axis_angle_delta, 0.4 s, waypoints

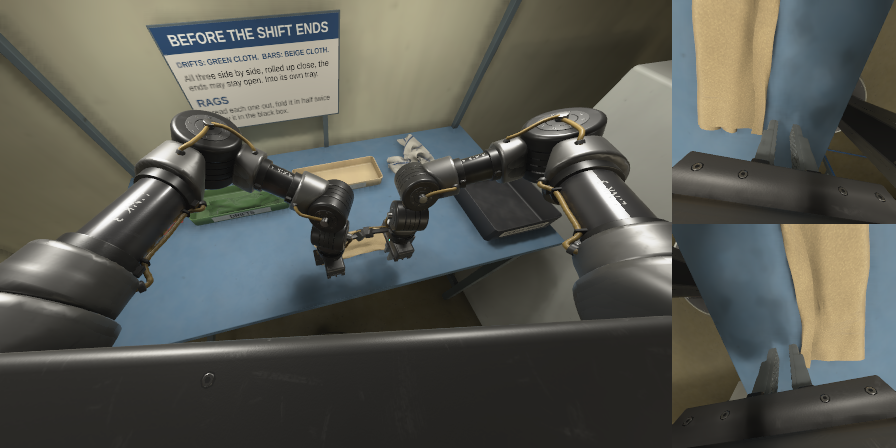R 409 -184 37, 1 0 -100, 98 19 1, 16. L 370 -4 38, 0 0 -100, -98 -19 0, 18. Base. Head -3 57. Camera 120 -3 671, 54 -3 -84, -5 -100 0

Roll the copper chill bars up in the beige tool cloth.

right position: 0.2 -0.1 0.7; rotation: -0.34 0.94 0.08 0.1
left position: 0.2 0.1 0.6; rotation: 0.77 0.60 -0.22 0.2
base: 0.0 0.0 0.0
